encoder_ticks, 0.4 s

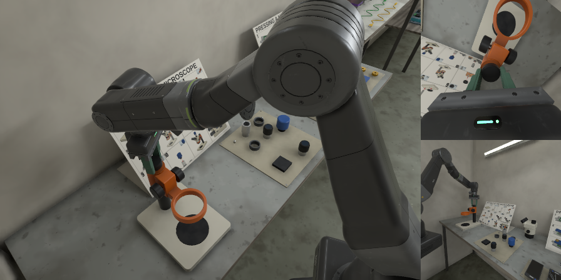R joints 4 41 69 0 69 168, 621 -108 1010, 0 0 -100, -14 99 0, 40. Torso joints 472. Base. Camera 312 274 1564, 25 -65 -72, -94 -33 -3
2097,2518,2838,2046,2834,3958,40,472,0,0,2048

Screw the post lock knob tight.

2097,2520,2837,2046,2835,3960,54,472,0,0,2048
